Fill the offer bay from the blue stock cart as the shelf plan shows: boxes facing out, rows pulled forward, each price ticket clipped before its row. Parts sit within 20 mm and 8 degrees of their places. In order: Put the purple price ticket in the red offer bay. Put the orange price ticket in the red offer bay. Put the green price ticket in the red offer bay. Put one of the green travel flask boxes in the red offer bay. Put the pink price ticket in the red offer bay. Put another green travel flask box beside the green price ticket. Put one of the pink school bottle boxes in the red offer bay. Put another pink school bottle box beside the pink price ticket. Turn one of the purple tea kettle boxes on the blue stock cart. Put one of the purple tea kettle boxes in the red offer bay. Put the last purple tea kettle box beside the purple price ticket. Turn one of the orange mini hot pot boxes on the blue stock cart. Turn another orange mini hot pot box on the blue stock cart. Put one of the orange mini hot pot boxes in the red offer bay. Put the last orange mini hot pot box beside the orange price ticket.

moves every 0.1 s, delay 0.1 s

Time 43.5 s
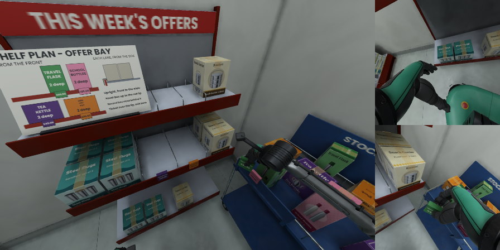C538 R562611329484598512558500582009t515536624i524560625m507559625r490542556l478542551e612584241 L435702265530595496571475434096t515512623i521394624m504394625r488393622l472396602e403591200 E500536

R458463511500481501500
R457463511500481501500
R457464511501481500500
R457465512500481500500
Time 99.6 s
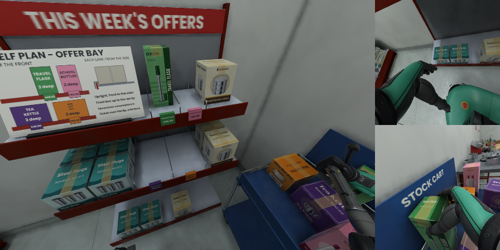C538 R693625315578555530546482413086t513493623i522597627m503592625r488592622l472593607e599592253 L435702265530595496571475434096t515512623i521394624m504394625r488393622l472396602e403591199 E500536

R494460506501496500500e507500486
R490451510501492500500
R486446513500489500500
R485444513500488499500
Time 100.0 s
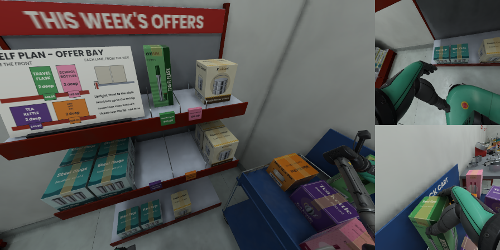C538 R690609318575555536552483417087t514493623i521597627m503592626r488592622l472593607e601592248 L435702265530595496571475434096t515512623i521394624m504394625r488393622l472396602e403591200 E500536

R482445513500487499500
R480445513501486500500e509495488
R478446512501484500500e510494487
R477446510501482500500e510494487
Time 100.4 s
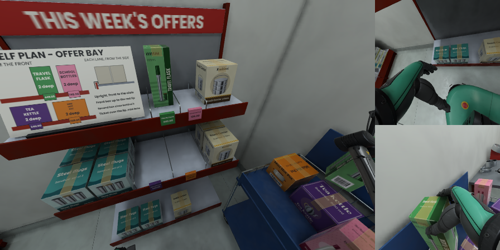C538 R682587324568555549567482428086t514493623i521597627m503592626r488592622l472593607e604591243 L435702265530595496571475434096t515512623i521394624m504394625r488393622l472396602e403591199 E500536

R475449509500480500500e508495488
R474451508500480500500t501525502m502485499e508495489
R473454506501480500500e507495490
R472458505501480500500e506495491
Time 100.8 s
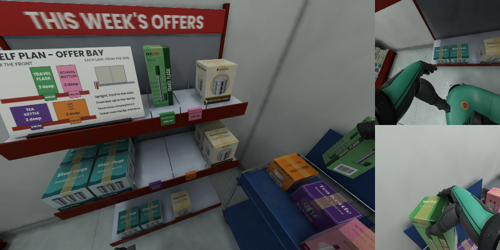C538 R672568328552555565584482448086t515493623i521597627m503592626r488592622l472593607e608589238 L435702265530595496571475434096t515512623i521394624m504394625r488393622l472396602e403591200 E500536

R472462504501480500500e505496492
R472465503500480500500e505496493
R471468502500480500500e504497494
R470469502501479500500e503497496
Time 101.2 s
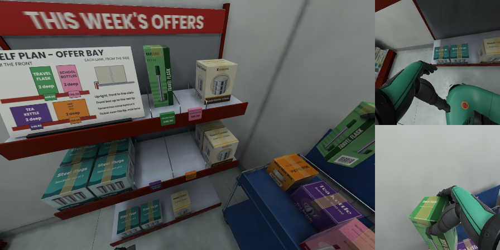C538 R659554330532555577595482473086t514493623i521597627m503592626r488592622l472593607e610587235 L435702265530595496571475434096t515512623i521394624m504394625r488393622l472396602e403591200 E500536

R469472501501479500500e502498497
R469474500501480500500e503498498
R468476500501480500500
R468477500501480500500
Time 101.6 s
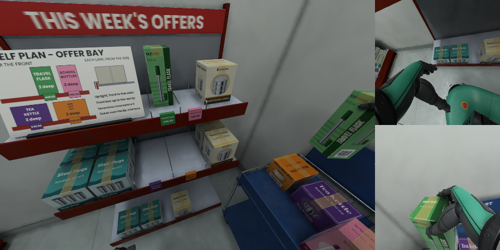C538 R646543331510555583598482500086t514493623i521597627m503592626r488592622l472593607e611586234 L435702265530595496571475434096t515512623i521394624m504394625r488393622l472396602e403591200 E500536

R467478500500479500500
R466479500500480500500
R464481500500480500500
R463481499501480501500t502524502e504494504
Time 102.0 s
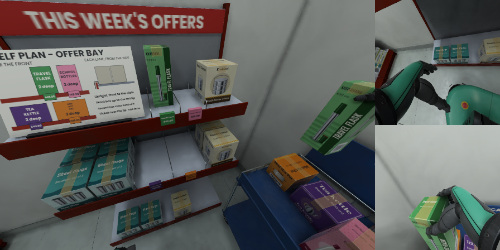C538 R632535331486555582594482528086t514493623i521597627m503592626r488592622l472593607e612584235 L435702265530595496571475434096t515512623i521394624m504394625r488393622l472396602e403591200 E500536

R462483499501479501500
R461483499501479500500
R460484500500479500500
R458485500500480500500
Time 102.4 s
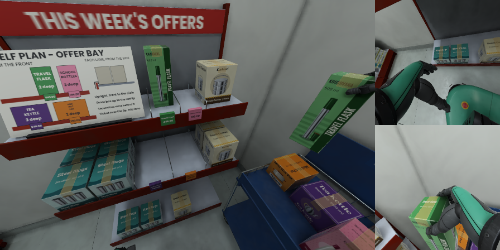C538 R615529331464555575583482553086t514493623i521597627m503592626r488592622l472593607e614582237 L435702265530595496571475434096t515512623i521394624m504394625r488393622l472396602e403591200 E500536

R457486500500480501500
R455486500501480501500
R453487501500479501500
R451487501500479500500
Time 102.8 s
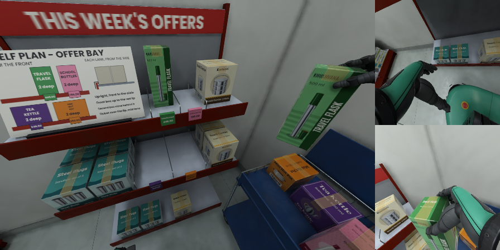C538 R597524330445555562565482574086t514493623i521597627m503592626r488592622l472593607e616579241 L435702265530595496571475434096t515512623i521394624m504394625r488393622l472396602e403591200 E500536

R449487501500479500500e507485510
R447487502501480501500e507483511
R446488502500480501500
R444488503500480501500
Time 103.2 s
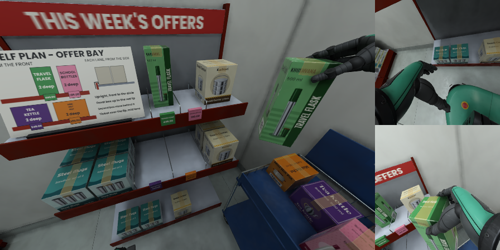C538 R576520330430555544542482589086t514493623i521597627m503592626r488592622l472593607e618572246 L435702265530595496571475434096t515512623i521394624m504394625r488393622l472396602e403591200 E500536

R443488503500481501500
R442488504501482501500
R442488504501483501500e493484531
R442488504500484501500e485489539
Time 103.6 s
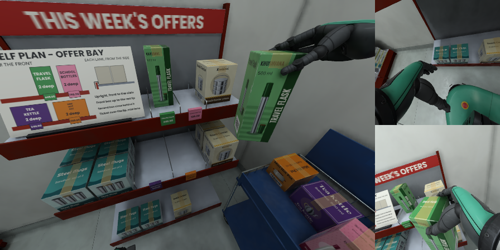C538 R553516330421556524517482597086t514493623i521597627m503592626r488592622l472593607e620563253 L435702265530595496571475434096t515512623i521394624m504394625r488393622l472396602e403591200 E500536

R441489505500484501500t502523502i497485502m503484499
R441489506500485501500
R441490506500486501500
R441489506500487501500
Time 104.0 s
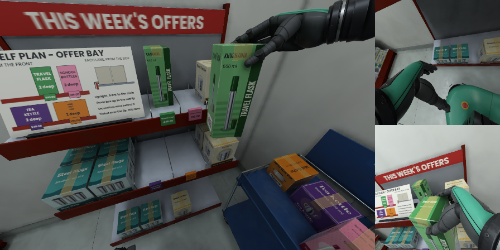C538 R530512331417555506496482598086t514493623i521597627m503592626r488592622l472593607e612559269 L435702265530595496571475434096t515512623i521394624m504394625r488393622l472396602e403591200 E500536

R441489506500488501500
R441489507500489500500
R443490507500490500500
R447490507500491501500
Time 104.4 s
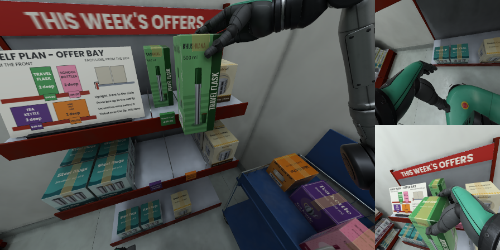C538 R507508333417556492479483596086t514493623i521597627m503592627r488592622l472593607e598555285 L435702265530595496571475434096t515512623i521394624m504394625r488393622l472396602e403591200 E500536

R458492505500493501500
R471494504500495501500
R486496502
hold
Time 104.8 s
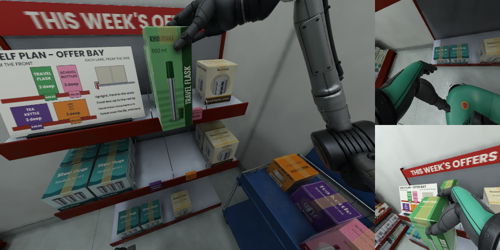C538 R492506335418555484469482594086t515493623i520597627m503592627r488592622l472593607e586551293 L435702265530595496571475434096t515512623i521394624m504394625r488393622l472396602e404591200 E500536

hold
hold
hold
R494499511502501501500
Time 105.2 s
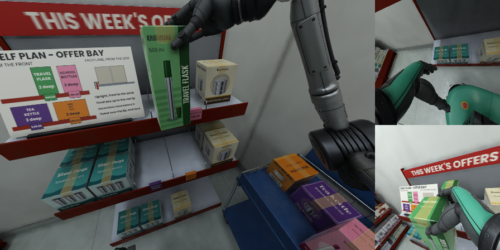C538 R491505335418555484470482594086t515493623i520597627m503591627r488592622l472593607e585551294 L435702265530595496571475434096t515512623i521394624m504394625r488393622l472396602e403591200 E500536

R489500522503501501500
R486501531504500501500
R487501534504500501500
R488501535504501502500
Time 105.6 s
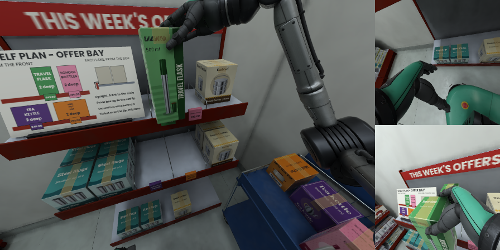C538 R487506344417555486470478593086t515493623i520597627m503591627r488592622l472593607e581550295 L435702265530595496571475434096t515512623i521394624m504394625r488393622l472396602e403591200 E500536

R489501534504501502500t500523502i498486502
R489502534
R489504532503500501500
R492509523
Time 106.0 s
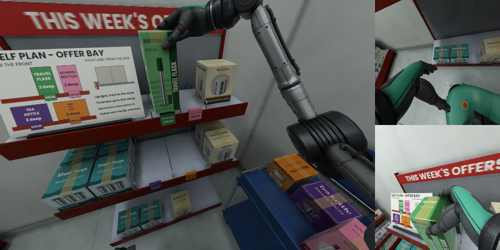C538 R483507358417554489470474592086t514493623i520597627m503592627r488592622l472593607e574549298 L435702265530595496571475434096t515512623i521394624m504394625r488393622l472396602e403591200 E500536

R496515513502501501500
R500519504
R501518500
R500518500l496498501
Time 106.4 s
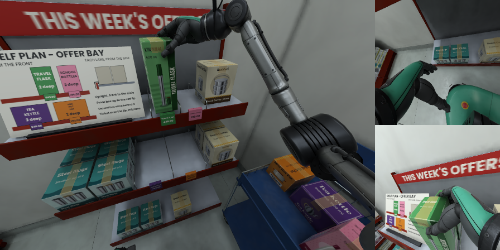C538 R481512363416553491471470591086t514493623i520597627m503592627r488592622l476596606e571551298 L435702265530595496571475434096t515512623i521394624m504394625r488393622l472396602e403591200 E500536

R499517502m502485499l492494503
R499517503t502523502l490492504
R499518503i499487502l488490505
Rl486491505
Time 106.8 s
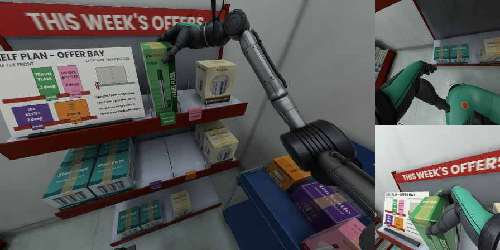C538 R481515363416553493472466590086t515493623i520597627m503592627r490594621l480600604e572554298 L435702265530595497571475434096t515512623i521394624m504394625r488393622l472396602e403591200 E500536

R499515504t501531501i500485502m501489497l493493504
hold
hold
hold
